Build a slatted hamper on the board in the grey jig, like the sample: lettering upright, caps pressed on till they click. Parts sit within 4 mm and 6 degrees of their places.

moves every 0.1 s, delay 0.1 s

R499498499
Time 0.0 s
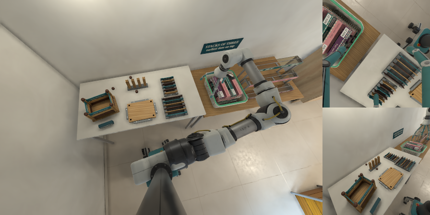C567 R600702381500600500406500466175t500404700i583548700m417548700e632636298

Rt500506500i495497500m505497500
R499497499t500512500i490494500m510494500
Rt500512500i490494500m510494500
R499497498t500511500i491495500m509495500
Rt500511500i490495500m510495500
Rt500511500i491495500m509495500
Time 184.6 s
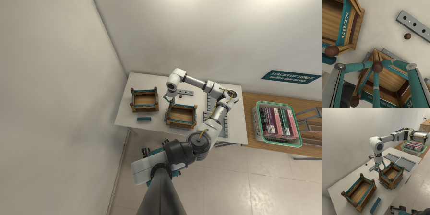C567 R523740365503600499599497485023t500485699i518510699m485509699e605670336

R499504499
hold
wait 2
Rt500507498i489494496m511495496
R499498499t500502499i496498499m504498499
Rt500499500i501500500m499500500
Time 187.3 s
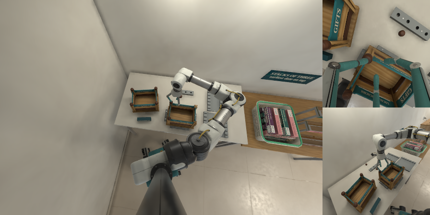C567 R531736364502600499599498485048t500468701i526515700m475515699e612667331

Rt500503499
hold
hold
R501494503
R505493508500501500500
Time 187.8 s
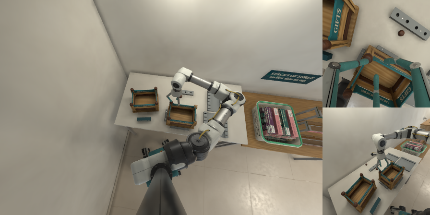C567 R531736364503600499599497485047t500470700i526515700m475515699e611667331

R511505519500505500500
R518522529500511500500
R524540539500518500500
R528550546501523501500
R530556549502526501500
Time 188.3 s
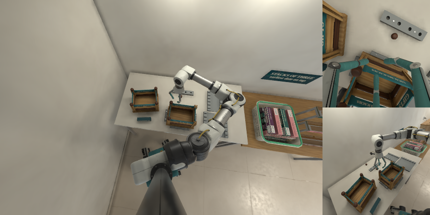C567 R537743375502600498596497472047t500470700i526515700m475515699e612668331

R531557549502527501500
R530556547502525501500
R527553543502521500500
R520544532502513500500
R512533519
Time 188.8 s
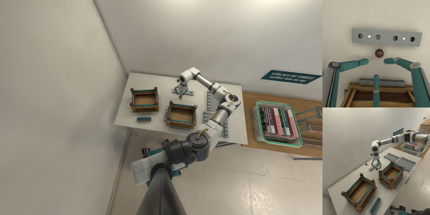C567 R550768396500600498579499439047t500470700i526515700m475515699e608677331

R505519508
hold
hold
hold
hold
R500505499501501500500t500504500i497498500m502499500
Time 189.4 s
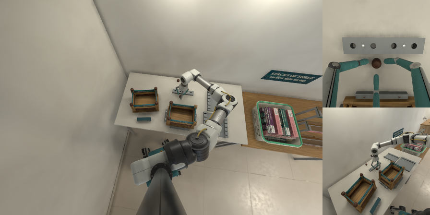C567 R552774398500600500579500438047t500470700i526515700m475515699e607679332

R500512500t500506500i495497500m504497500
R500515500t500506500i495497500
R500512500t500506500i495497500m504498500e497504501
R500506499t500506500i495497500m504498500e498500502
Rt500506500i495497500m504498500
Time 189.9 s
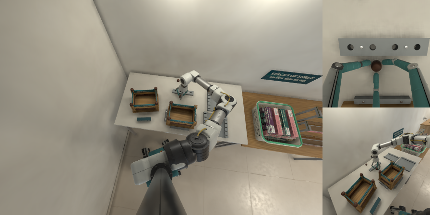C567 R552778399500600500578500437032t500479700i519511700m480512699e606680332

Rt500506500i495497500m504498500
Rt500503499i497499499m502499499
R499499499t500506497i492495497m508495497
R499498499t500510496i487492495m513492495
R499491499t500511496i485491494m515491495
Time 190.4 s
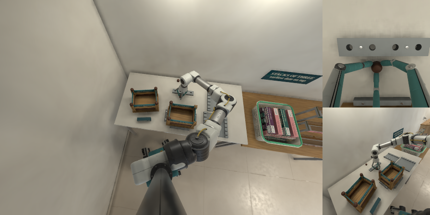C567 R552779399500600500578500437026t500483700i517510700m482511699e606679332

R499480498
R500463495
R502448490
R505436479i486492495m515492495
R508431466499500500500
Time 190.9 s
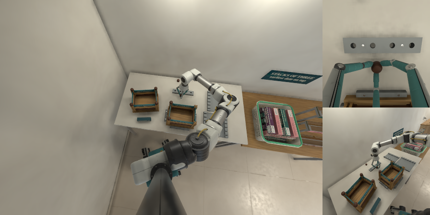C567 R552769398500600501578500437024t500484699i516509699m482510699e609676331

R512436450
R515447437499500499500
R518461427
R519471422498500499500
R520478419
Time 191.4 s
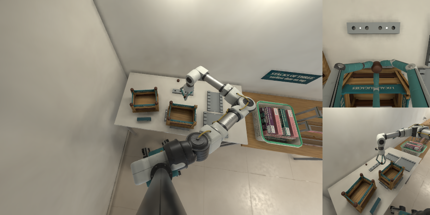C567 R557745378501600501578500437024t500484699i516509699m482510699e623663318

R520482417
R520483417498500499500
R519484417e523458434
R518484419
R517486424
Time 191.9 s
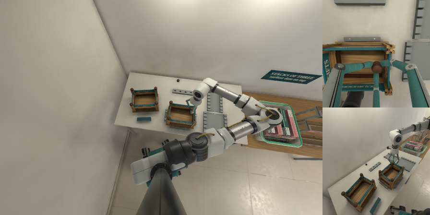C567 R566737345502600500578498437024t500484699i516509699m482510699e635647294

R514491437
R510497454
R505500474
Rt500509498i485493495m516493495
hold
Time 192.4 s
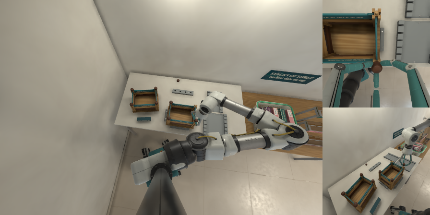C567 R572735322502600499578498437024t500484699i516509699m482510699e638634273

hold
hold
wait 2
R499500501
hold
hold
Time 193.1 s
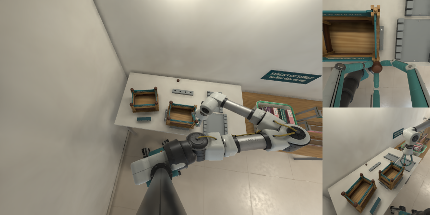C567 R572735321502600499578498437024t500484699i516510699m482511699e638634272

hold
hold
R497504500
R496510501499500499500
R496512501
R497511500
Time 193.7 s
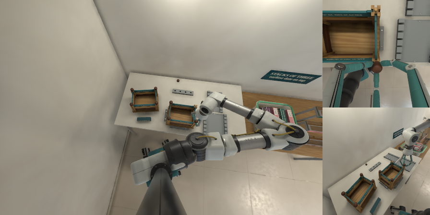C567 R572737321502600499578497437024t500484699i516510699m482511699e638634274

R498508499
R499506498
R499505499
R499504500
R499503500
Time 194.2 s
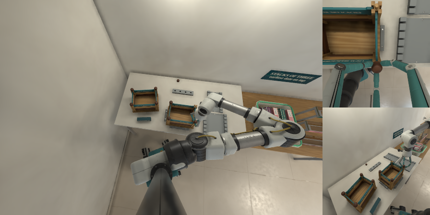C567 R572741321503600498578497437024t500484699i516510699m482511699e638636277

hold
hold
Ri485494495
hold
hold
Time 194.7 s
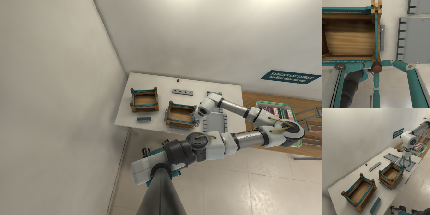C567 R572742321503600498578497437024t500484699i516510699m482511699e638636277

R498498499t500504499i492497498m508497498
Rt500499500i500499500m501500500
Ri501500500m499500500
R499496499t500498500i501500500m499501500
R499487499t500498500i501501500m498501500
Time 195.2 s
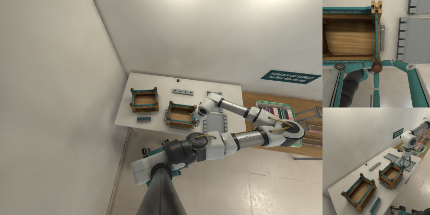C567 R572741321503600498578497437027t500483699i517510700m481512699e638636277

R499479500t500497500i502501500m498501500e501496486
R500480506t500491500i507504500m493504500
R502488513t500491500m494503500
R503496518t500493500m497501500
R503501517
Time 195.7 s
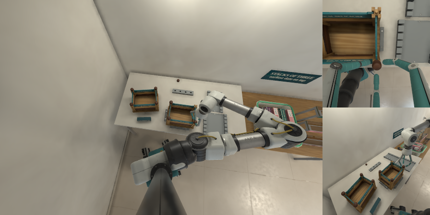C567 R572735323503600498578497437043t500473699i524514700m475515700e638635275

R502505511
R500508505
R499511501
R499512499
R500513500
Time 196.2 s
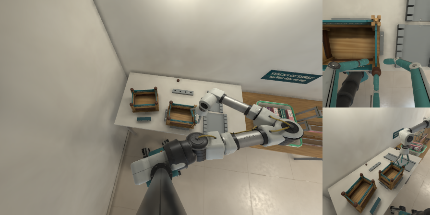C567 R573737328503600497578496438045t500471699i525515700m476514698e638637279

R500513500
Rm495502505
R500509501m494502506
R501500502m492503507
R501489502m491503508
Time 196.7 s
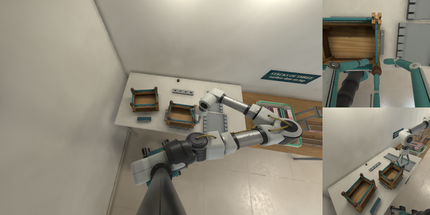C567 R574738328502600496578496438042t500471699i525515700m479513695e639637280

R501481502m492503507
R499477499m494502504
R498480498m501499499
Rm504498497
Rm504499497
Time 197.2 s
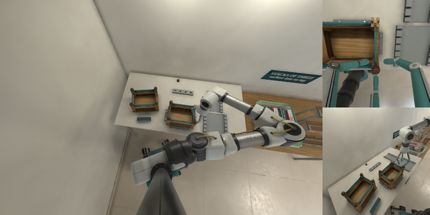C567 R573732328503600498578496437049t500471699i525515700m470516703e638636276

Rm502500498
Rm501500499
hold
hold
B501500501
B508497506
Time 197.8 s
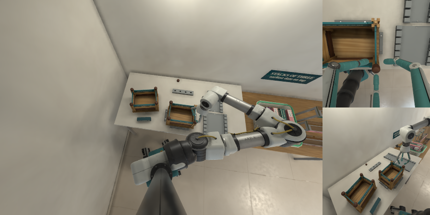C567 R573731328503600498578497437046t500471699i525515700m474515699e638635276

B519493515
B526490520
B522491517
hold
hold
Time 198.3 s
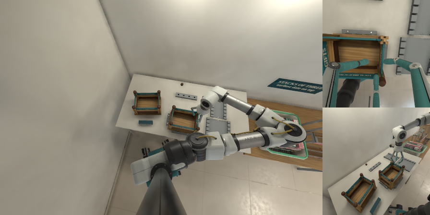C568 R573732326503600497578496437046t500471699i525515700m474515699e638635273

hold
hold
hold
hold
hold
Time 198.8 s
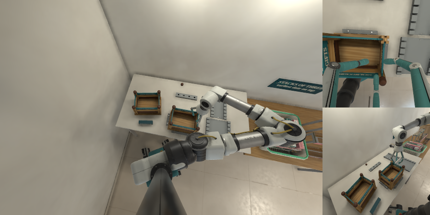C567 R573731327503600498578496438046t500471699i525515700m474515699e639636276

hold
hold
hold
R499499499
hold
hold
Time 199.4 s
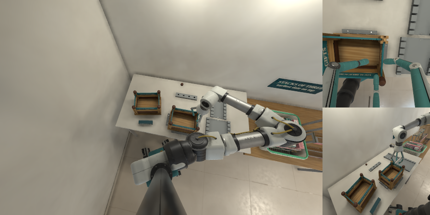C567 R573731328503600498578497437046t500471699i525515700m474515699e638635276

R497503510t500504500i497498500m503498500
R496507522500502500500t500503499i495497498m504498499
R493514542500508501500t500508498i489493497m510495498
R491520559500516501500t500500501i499499500m501500500
R489524571501527502500t500503500i497498500m504498500
R488527576502537502500t500498501i505503501m496502501
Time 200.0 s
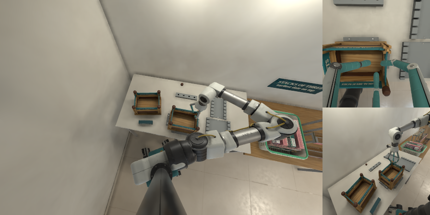C567 R572735339502600497573497432030t500477698i517510698m482511698e637641287

R488527577503544503500i504502501
R488527577503547503500
R488527577504548503500t500499500
R488527577504548502500
R488527577505548501500e470531543
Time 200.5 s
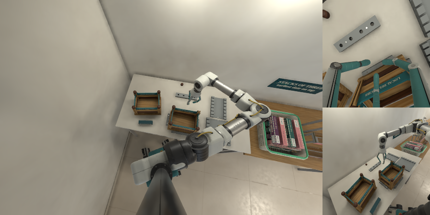C567 R566748375496600500515501401038t500475699i522513700m478513699e627661312

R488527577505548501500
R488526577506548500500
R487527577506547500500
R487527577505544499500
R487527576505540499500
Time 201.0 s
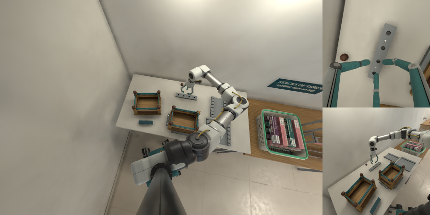C567 R562759404497600507454505411038t500475699i522513700m478513699e614671327

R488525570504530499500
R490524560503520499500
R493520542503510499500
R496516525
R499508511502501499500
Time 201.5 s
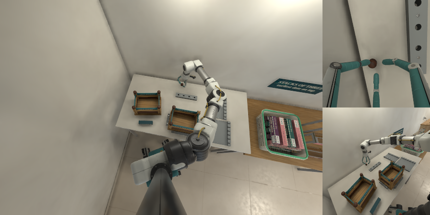C567 R558772433502599510422508438038t500475699i522513700m478513699e588681344

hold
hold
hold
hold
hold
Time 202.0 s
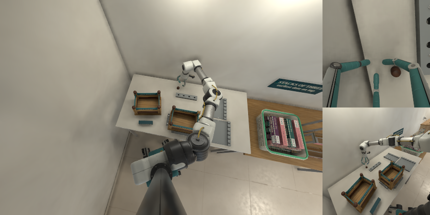C567 R558773435503599512422509438038t500475699i522513700m478513699e587681344

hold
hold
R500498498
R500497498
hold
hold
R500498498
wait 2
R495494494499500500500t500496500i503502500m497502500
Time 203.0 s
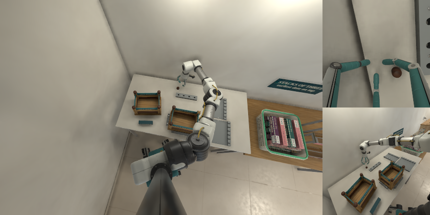C567 R558773435503599512422509438038t500475699i522513700m478513699e587681344

R488491488498500501500
R477491479494500502500
R470496472490500502500i501501500
R471502473490500502500
R477505479
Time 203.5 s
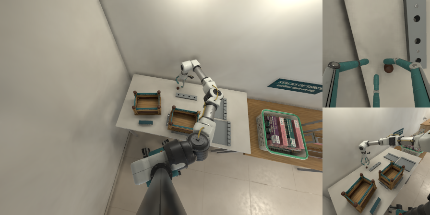C567 R552771430501600506422505438046t500471699i525514700m475515699e587681344

R487504487
R494502492
hold
R499499498
R499498499
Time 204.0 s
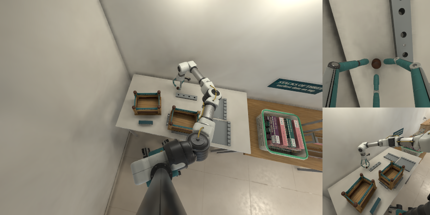C567 R547773424500600501422500438046t500471699i525515700m475515699e586682345

hold
R499502499t500505500i496497500m504498500
R499510499499500500500
R499514499t500505500i496497500m504498500
R499514499t500505500i495498500m503498500
R499510498t500505500i495498500m503498500
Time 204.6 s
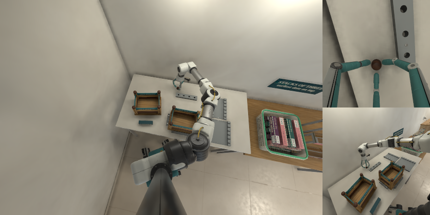C567 R547777424500600500422500438035t500476699i521512700m479513699e584683345

Rt500505500i495498500m503498500
Rt500505500i496497500m503498500
Rt500501500i499499500m500499500
Rt500504499i494496498m505497499
Rt500508497i489493495m511493496
R500495498t500511496i486491494m514492495
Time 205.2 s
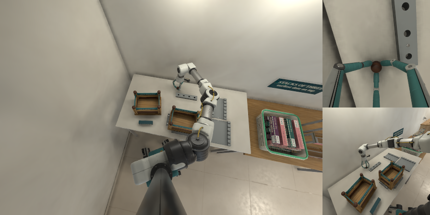C567 R547779424500600500422500438027t500481700i516510700m481511699e584685345

R500489498
R503481490i487492496
R509474477
R517469460
R524465446
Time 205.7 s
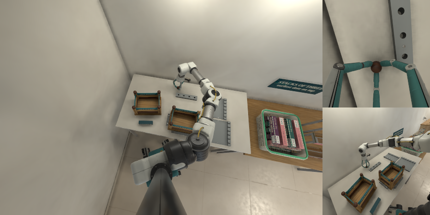C567 R548774421500600500422500438025t500483699i515509699m482511699e588683343

R528463436499500501500
R530463430
R531462428
R531463427498500501500
R531463428
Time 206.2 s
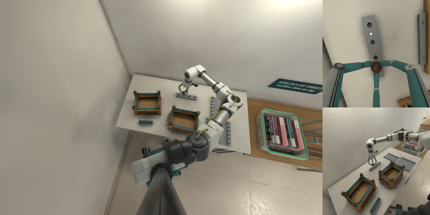C567 R560759394499600500422500438025t500483699i515509699m482511699e618670323

R531463428
R531463428498500501500
R531463428
R530464430e529448433
R529466432
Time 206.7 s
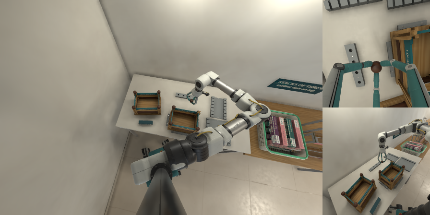C567 R572745368499600500422499438025t500483699i515509699m482511699e632654303

R525472440
R520481452t500509497i486493495m513491495
R513489468
hold
hold
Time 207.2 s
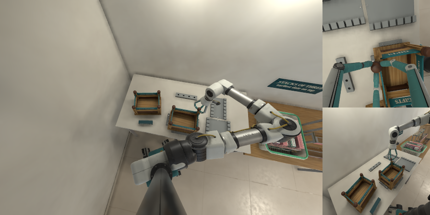C567 R582735346498600499422498438025t500482699i515510699m482510699e638637281

hold
R499499499499500500500
hold
hold
hold
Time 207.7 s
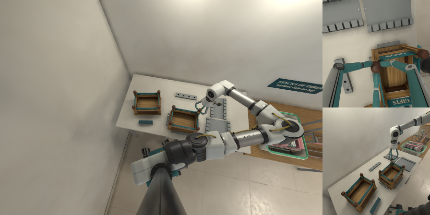C567 R583735344498600498422497438025t500482699i515510699m482510699e638636279

Ri487492495m514493495
R499499499
hold
hold
R500506499501500501500
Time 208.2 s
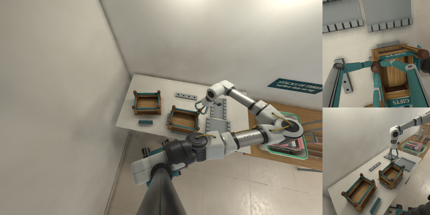C567 R583735344498600498422497438025t500482699i515509699m482511699e638636279

R501512498
R501514498
R500511498
R499508499
R499506499
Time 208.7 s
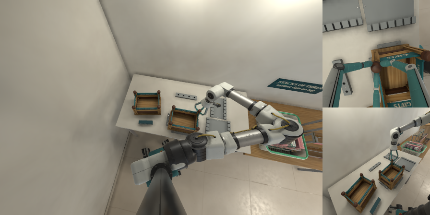C567 R583739344497600498422497438025t500482699i515509699m482511699e638636279

R499505499
R499504499
hold
hold
hold
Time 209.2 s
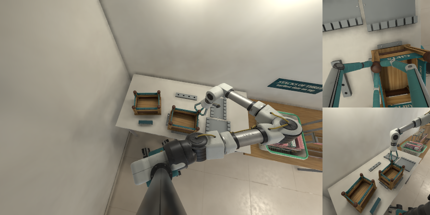C567 R583741344497600499422497438025t500482699i515509699m482511699e638636280

hold
Rt500504499i493496498m507496498
R498498499t500501500i500500501m500500501
Rt500499500i501501500m499501500
R499496499t500498500i501501500m499501500
R499487499t500498500i501501499m499501499
R498478498t500497500i502501500m498501500
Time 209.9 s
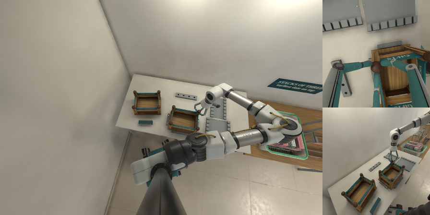C567 R583741344497600499422497438029t500480699i517511700m481512699e638636280

R492479494t500492500i508504500m494503500
R486487489m495502500
R482495487t500495500
R483500488
R488504491i501500500
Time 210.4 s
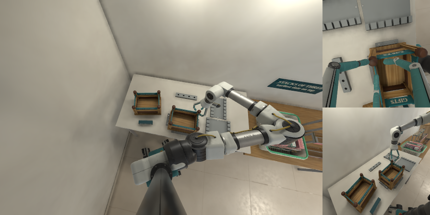C567 R580735341497600499422497438044t500472699i524515700m475515699e638635279

R494507495
R497510498t500499501e501505501
R499511499
R498512498
R499513499
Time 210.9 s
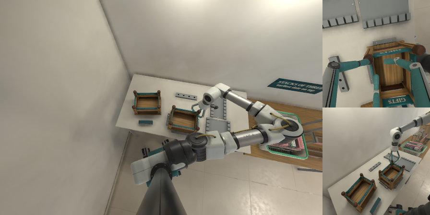C567 R578737340498600499422498438044t500473698i525515700m475515699e638636280

Rt500496502
R499510499t500495503
R498502498t500494504
R498494498t500493504
R498493499
